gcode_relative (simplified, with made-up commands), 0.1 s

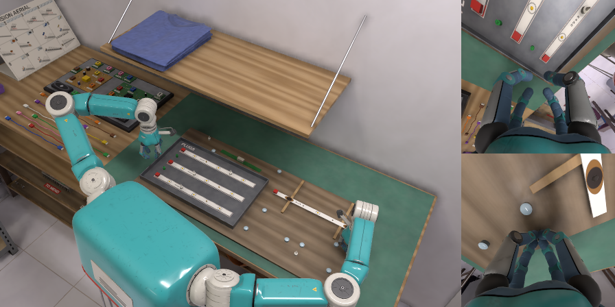R 533 -444 853, 0 0 -100, 41 -91 0, 1, tips 0 -7 123, 8 0 123, 0 7 123, -7 0 124. L 335 334 945, -1 0 -100, 0 -100 0, 29, tips 0 21 123, 21 0 123, 0 -21 123, -21 0 123. Base. Camera -349 -623 2116, 54 45 -71, 66 -75 3

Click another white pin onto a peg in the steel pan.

T1 G91 G1 X0.0 Y2.5 Z7.7 A0.0 B0.0 C0.0 S0.5
T1 M100 (middle) 0.0 1.1 0.7
T2 G91 G1 X0.0 Y0.0 Z0.0 A0.0 B0.0 C0.0 S28.5
